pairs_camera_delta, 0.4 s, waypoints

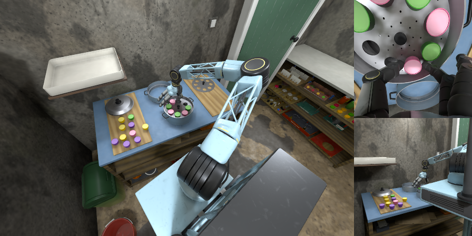R -35 -140 1141, -14 58 80, -94 17 -28, 45, tips 0 -35 176, 30 110 168, 0 33 178, -30 110 168. Camera 925, 0 -60 -80

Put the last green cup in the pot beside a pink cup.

position x=+0 y=-2 z=-2 grip=+3 thumb thumb_x=+0 thumb_y=-1 thumb_z=+0 index index_x=+0 index_y=+9 index_z=-7 middle middle_x=+0 middle_y=+1 middle_z=+0 ring ring_x=+0 ring_y=+9 ring_z=-6
